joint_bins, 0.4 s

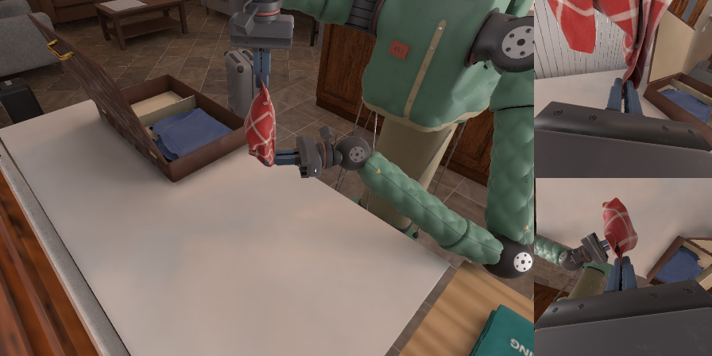R joints 107 34 -87 104 106 -98 32, 722 -58 443, 0 0 -100, 64 -77 0, 2. L joints 29 29 -46 128 6 -40 35, 701 -52 234, 76 -65 -4, -65 -76 0, 7. Torso joints 684. Base. Camera 1146 394 736, -52 -53 -67, -72 69 1

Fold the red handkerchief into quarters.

128 128 128 128 128 128 128 0 128 128 128 128 129 127 128 4 128 128 128 128
